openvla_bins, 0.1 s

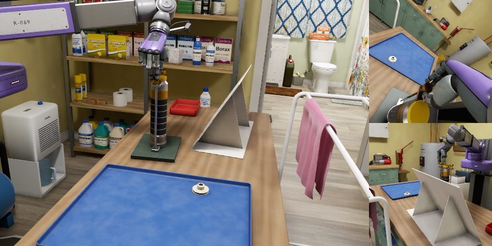R -90 -154 1047, -5 94 34, -28 32 -91, 22, tips 15 27 122, 24 64 123, 6 64 123, -8 31 78, -18 32 70. Base. Camera 503, 5 -94 -34

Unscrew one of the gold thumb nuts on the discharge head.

128 128 128 128 125 127 14 128 130 128 128 127 128 128 126 128 128 128 127 129 128 126 128 128 128
